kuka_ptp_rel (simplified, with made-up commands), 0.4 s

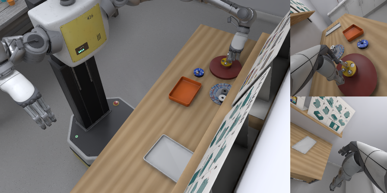R joints 59 116 -29 110 -71 76 -157, 444 -408 496, 0 0 -100, 100 0 0, 104, tips 9 -10 133, 25 112 135, 7 113 135, -11 113 131. L joints 40 73 -39 68 119 -76 -79, 598 549 85, 0 -2 -100, -30 95 -2, 14, tips 16 -30 122, 18 -72 124, 7 -47 79, -11 -44 71. Torso joints 729. Base. Camera 1070 -522 1187, -46 41 -78, 73 68 -7

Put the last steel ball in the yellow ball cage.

R: PTP_REL {A1 0.12, A2 -0.23, A3 0.16, A4 -0.14, A5 -0.12, A6 0.33, A7 0.06}
L: PTP_REL {A1 -5.19, A2 11.02, A3 -0.12, A4 21.33, A5 2.46, A6 13.50, A7 16.15}
SET_torso({t1 -0.9})
